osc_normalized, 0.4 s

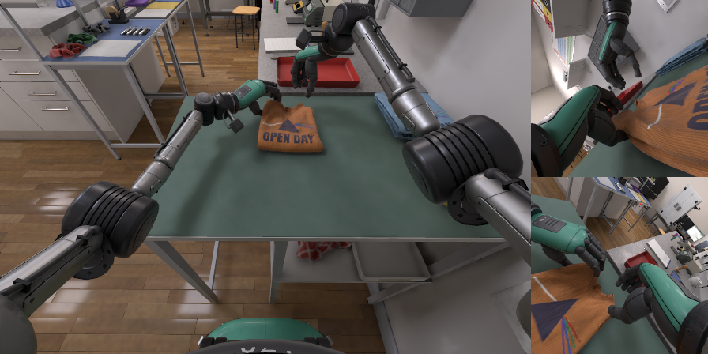R 722 -109 992, 3 1 -100, 88 47 3, 40, tips 15 19 124, 21 74 125, 4 74 125, -13 75 122, -28 76 110. L 720 -21 936, 43 -56 -70, -43 56 -71, 37, tips 15 -21 124, 21 -73 125, 4 -72 125, -12 -71 122, -28 -73 109. Base. Head 0 45. Camera 125 0 1314, 63 0 -78, 0 -100 0

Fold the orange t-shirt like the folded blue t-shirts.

[0.000, 0.000, 0.000, 0.000, 0.000, 0.000, 0.17, 0.000, 0.000, 0.000, 0.000, 0.000, 0.000, 0.000, 0.000, 0.000, 0.000, 0.000, 0.000, 0.000, 0.000, 0.000, -0.011, 0.013, -0.015, 0.000, 0.000, 0.000, 0.50, 0.000, -0.029, 0.000, 0.000, 0.037, 0.000, 0.000, 0.040, 0.000, 0.000, 0.038, 0.000, 0.000, 0.034, 0.000, 0.000, 0.000, 0.000, 0.000, 0.000]
